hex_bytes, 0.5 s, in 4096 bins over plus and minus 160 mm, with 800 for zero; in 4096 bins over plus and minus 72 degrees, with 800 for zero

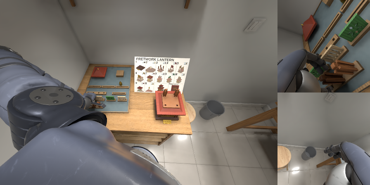R 513 236 154, 0 100 0, 57 0 82, 96, tips 15 -12 123, 21 106 124, 4 106 125, -13 107 122, -28 104 102. L -349 685 368, -34 94 0, -1 0 -100, 36, tips 14 -21 125, 24 -72 125, 6 -72 126, -10 -40 66, -22 -39 60. Base. Head 35 56. Camera 768, 0 83 56, 100 0 0

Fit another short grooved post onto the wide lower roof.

80080080080080080000080080080080080080080080080080080080080080080083A7FA881800800800B4280B7B28008008418008008427FF800800800800800800800800800800800
